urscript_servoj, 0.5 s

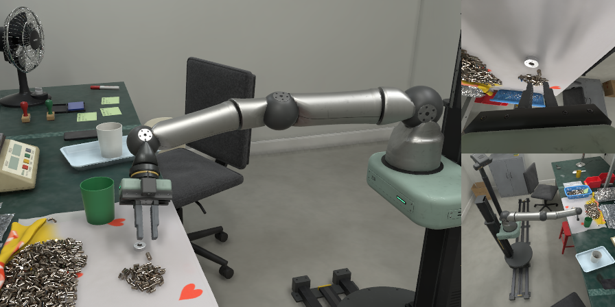R joints 14 87 72 29 -26 70 -94, 796 154 51, 9 73 -68, -98 -3 -17, 21. Torso joints 427. Base. Camera 887 1146 638, -25 -89 -38, -96 27 0
servoj([0.2476, 1.5249, 1.2529, 0.5110, -0.4546, 1.2261, -1.6378])
rq_move(207)
set_torso([0.427])
set_base([0.000, 0.000, 0.0000])

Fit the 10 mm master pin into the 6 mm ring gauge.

servoj([0.2161, 1.5549, 1.2476, 0.4623, -0.4519, 1.2314, -1.6632])
set_base([0.000, 0.000, -0.0001])
